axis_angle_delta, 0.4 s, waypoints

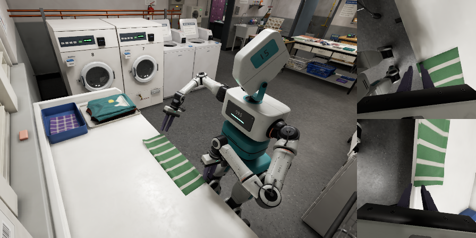R 416 -383 892, 49 16 -86, 86 5 50, 31. L 361 87 874, 9 -3 -100, 99 -6 9, 26. Base. Camera 867 591 1731, -41 -71 -57, -88 46 6

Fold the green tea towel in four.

right position: 0.5 0.1 3.2; rotation: 0.17 0.67 -0.72 14.8; gripper: 4.1
left position: -1.5 -0.3 1.8; rotation: 0.18 0.51 -0.84 7.3; gripper: 3.0
base: 0.0 0.0 0.0
